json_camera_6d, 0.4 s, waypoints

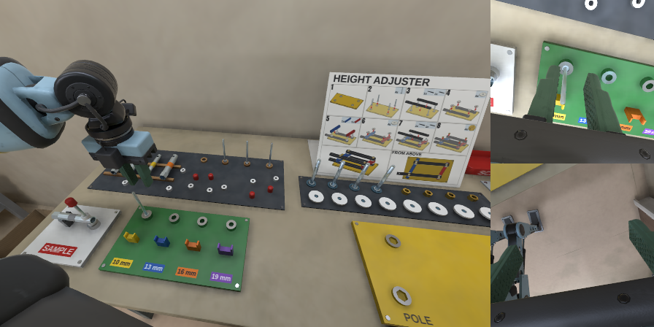R 533 148 49, 0 73 68, 95 21 -23, 110. L -241 37 437, 0 74 68, 99 9 -10, 26. Base. Head 18 43. Camera 1239, 0 -74 -68
{"right": {"position": [0.533, 0.148, 0.049], "rotation": [0.315, -0.645, 0.697, 0.949, 0.213, -0.232], "gripper": 0.110}, "left": {"position": [-0.241, 0.037, 0.437], "rotation": [0.129, -0.671, 0.730, 0.992, 0.086, -0.097], "gripper": 0.026}, "base": [0.000, 0.000, 0.000], "head": [0.318, 0.745]}

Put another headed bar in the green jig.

{"right": {"position": [0.533, 0.148, 0.049], "rotation": [0.315, -0.644, 0.697, 0.949, 0.213, -0.232], "gripper": 0.110}, "left": {"position": [-0.135, -0.047, 0.516], "rotation": [0.130, -0.671, 0.730, 0.992, 0.086, -0.097], "gripper": 0.026}, "base": [0.000, 0.000, 0.000], "head": [0.316, 0.745]}
